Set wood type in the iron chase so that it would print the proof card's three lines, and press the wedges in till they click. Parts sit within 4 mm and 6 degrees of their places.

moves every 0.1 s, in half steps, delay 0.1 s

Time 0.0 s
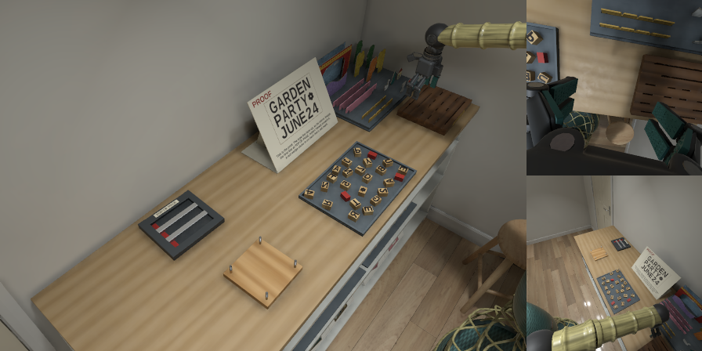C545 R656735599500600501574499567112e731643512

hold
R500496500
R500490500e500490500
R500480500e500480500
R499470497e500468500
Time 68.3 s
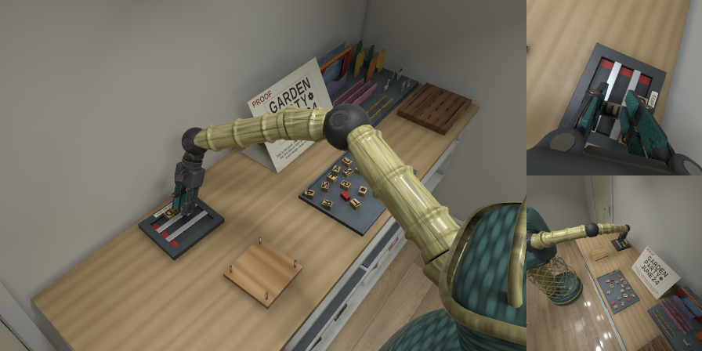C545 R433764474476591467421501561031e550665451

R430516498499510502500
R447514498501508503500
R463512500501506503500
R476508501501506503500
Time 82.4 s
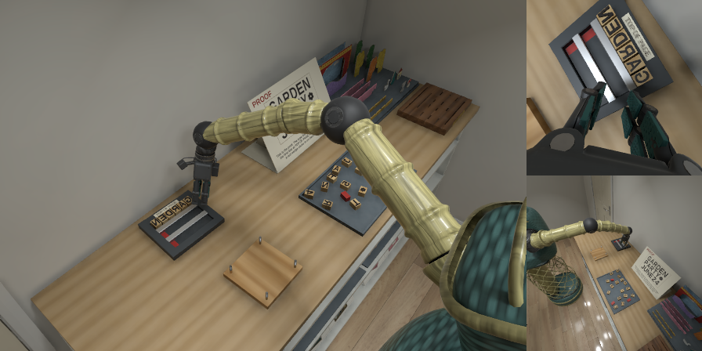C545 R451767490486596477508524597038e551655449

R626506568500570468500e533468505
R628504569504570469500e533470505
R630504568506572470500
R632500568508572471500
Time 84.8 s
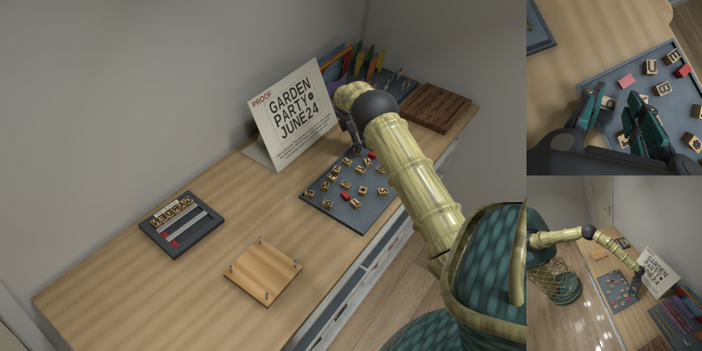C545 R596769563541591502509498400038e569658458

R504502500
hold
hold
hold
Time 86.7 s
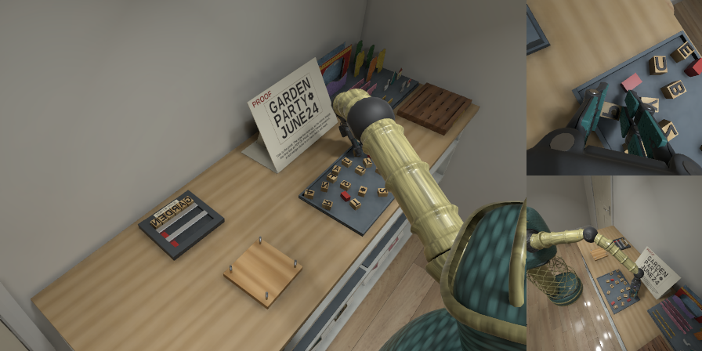C545 R597775564543590503506501400031e568663459

R499458497
R495448496497498501500
R481448493493490501500e509460493
R467462487488478504500e507462492
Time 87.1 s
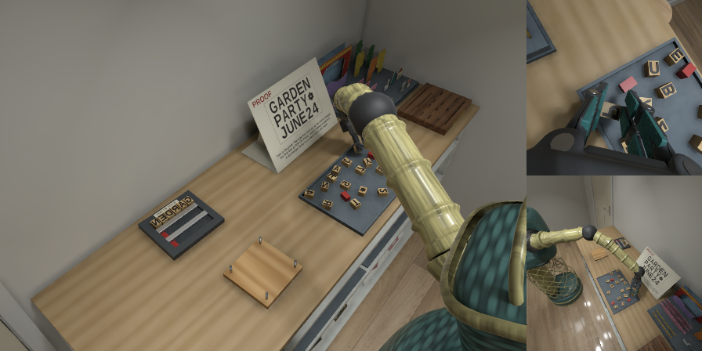C545 R597770564542591503507500400031e568658457

R442480479478460506500
R417494471470446510500
R400498464467436513500
R395502460467430517500
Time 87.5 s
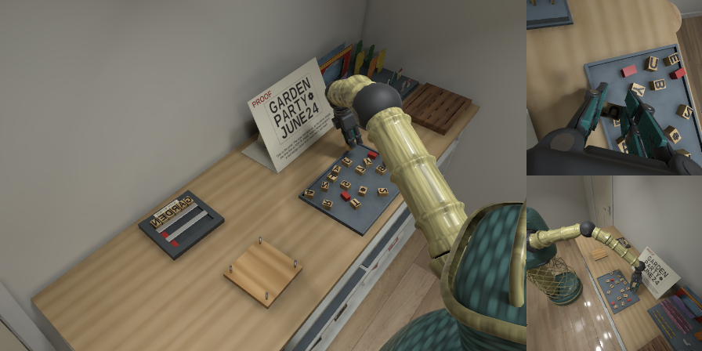C545 R585763560538593500535486407031e569651456

R391504460469428518500
R387504459469428518500
R384504455471428518500
R385504454474426522500
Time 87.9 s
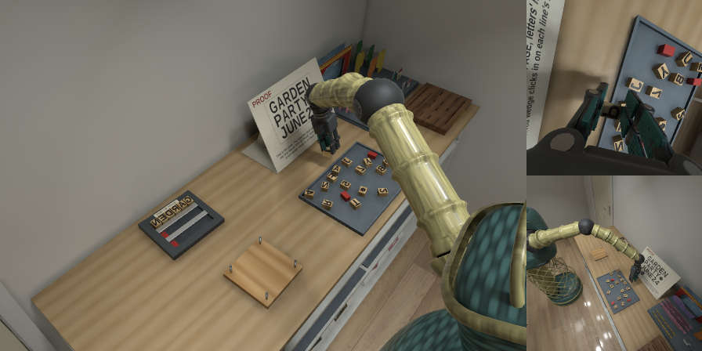C545 R564764552529596496574475437031e568647454

R385504449476426523500
R385502449478426523500e509500504
R382502446479426524500
R382502444483426526500
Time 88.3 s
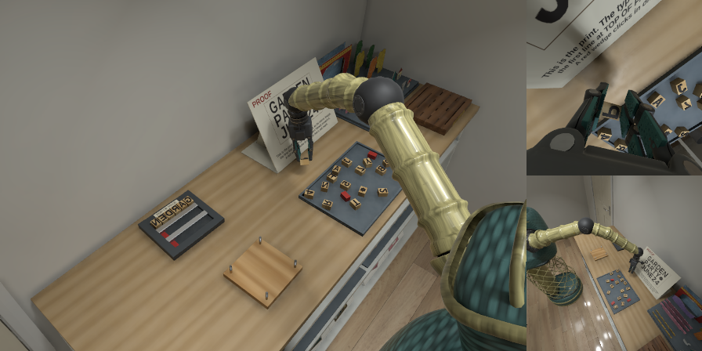C545 R536765541517598490598483499031e568646454

R382500439485426526500
R383498438487424527500
R385496438489424528500
R387496437490426530500
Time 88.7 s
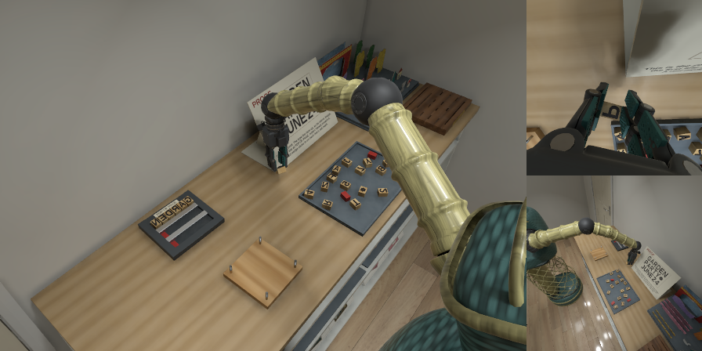C545 R514766530507599486588500547031e567647454

R388496435494426532500e501516507
R391496432495426533500e498518506
R394494431498426532500e496520505
R395494429500428532500
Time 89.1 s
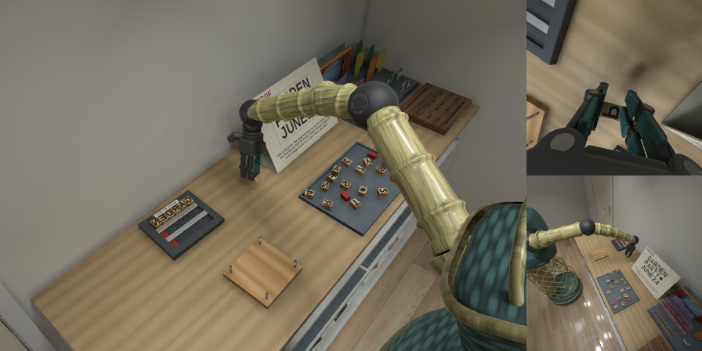C545 R486765515494598480540520590031e566650454

R398494431502428533500
R404494433503430536500
R411494438505434535500
R420500442506438533500
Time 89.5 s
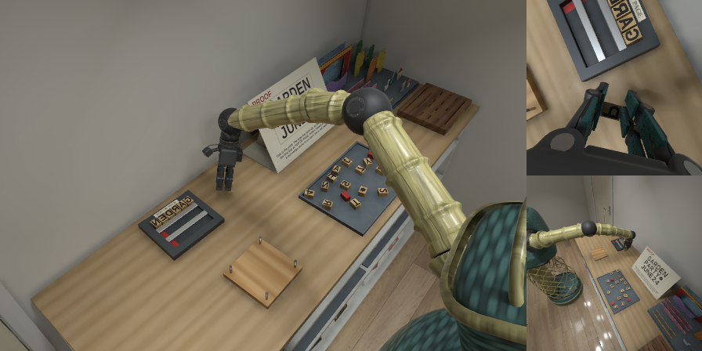C545 R464764500483596476482521596031e563654455

R430506448506446528500
R442512457505454524500
R453514466506464522500
R464516472506472517500
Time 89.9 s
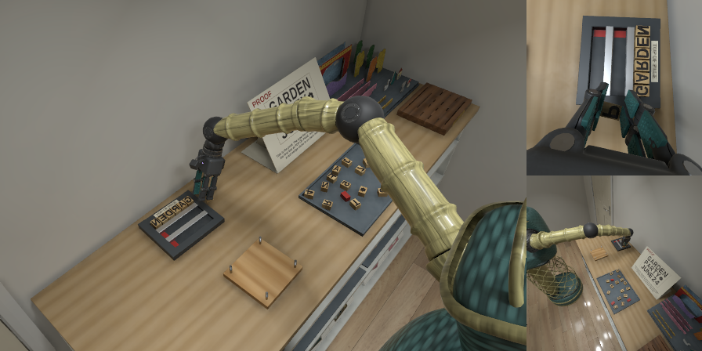C545 R449764489475593471441509580031e560661455

R475512481504482512500
R484510487501488507500
R492506493500494504500
R497502497501498503500
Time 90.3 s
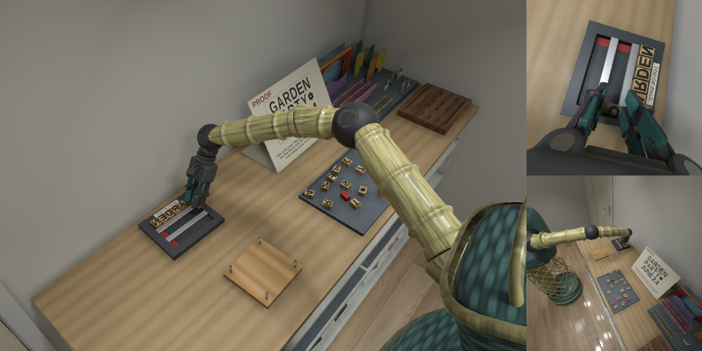C545 R443767485471591470429501570031e558665455

hold
hold
hold
R499506497500498500500
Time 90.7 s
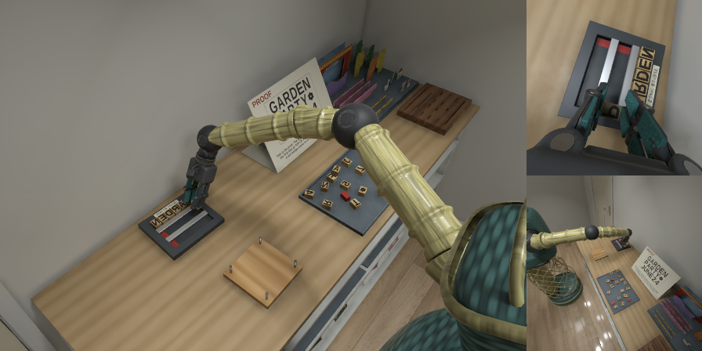C545 R442768484471591470428499569031e558665455

R498512495
R497520497500498500500
R499522497
R501524498
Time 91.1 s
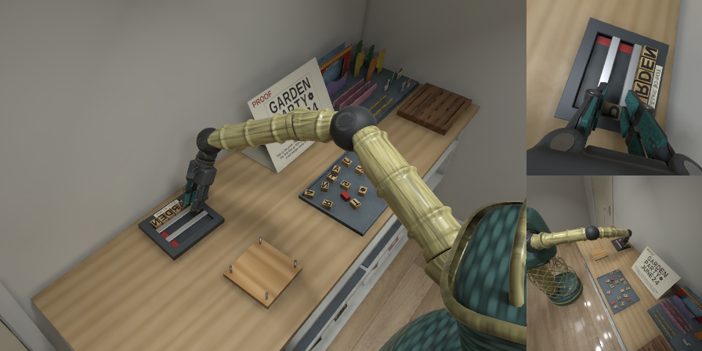C545 R442770484471591469427499568031e557667455

R501520498
R500514500
R500508500500500500510
R500504500500500500507
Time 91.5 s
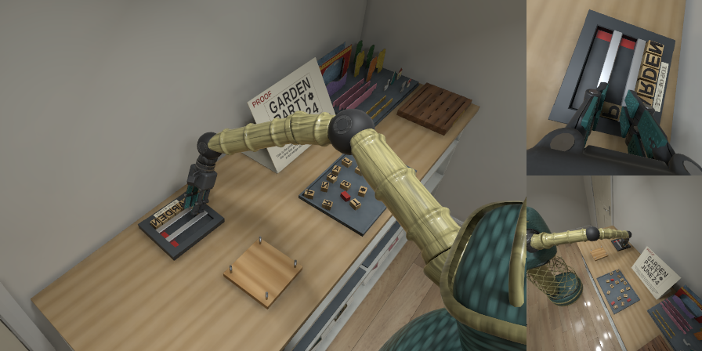C545 R442775484471591469427500568031e557670455

hold
hold
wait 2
R501492498
R503482499
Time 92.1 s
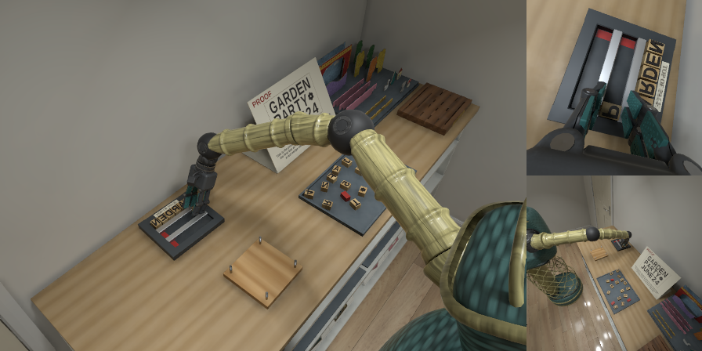C545 R442775484471591469427500568038e556670455

R511468504502504501500e521478506
R526460510503508499500
R557460525501516496500
R586468537502526494500
